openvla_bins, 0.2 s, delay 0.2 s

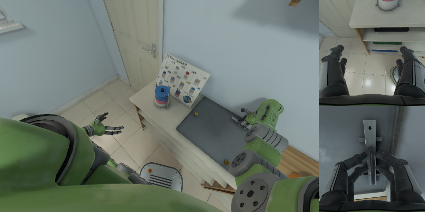R 640 135 810, 6 50 86, 68 -66 34, 16, tips 19 -17 146, 18 15 146, -18 16 146, -18 -16 146. L -302 109 691, 39 -13 91, 77 58 -24, 126, tips 18 74 147, 18 -74 147, -18 -74 147, -18 74 147. Base. Camera 767, 0 -56 -83

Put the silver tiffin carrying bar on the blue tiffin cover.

124 120 110 128 128 128 3 128 128 128 128 128 128 128 128 128 128 128 128 128 128 128 128 128 128 255 128 128 128 128 128 128 128 128 128 128 128 128 128 128 128
